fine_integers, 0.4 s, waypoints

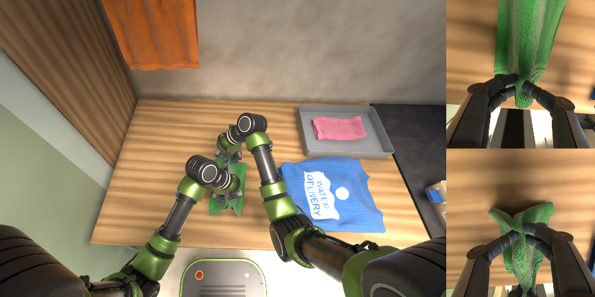R 538 -21 99, 0 0 -100, -3 -100 0, 5, tips 0 -11 143, 12 11 145, -12 11 145. L 374 -13 100, 1 0 -100, -3 -100 0, 4, tips 0 11 143, 12 -12 145, -12 -10 144. Base. Head 0 57. Camera 103 0 860, 54 0 -84, 0 -100 0
53761,-2138,9891,31390,-489,0,474,0,-1053,14263,1152,1123,14471,-1152,1139,14487,37401,-1267,10012,31374,-468,83,433,0,1060,14255,1151,-1161,14452,-1151,-1004,14401,0,0,0,10,10010

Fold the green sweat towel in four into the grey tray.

53774,-2453,14545,31386,-499,-31,0,0,589,13461,1151,-130,13963,-1152,-176,13967,37447,-762,14658,31867,-1960,947,0,0,-604,13438,1152,119,13952,-1152,196,13901,-84,69,-9,5,10009
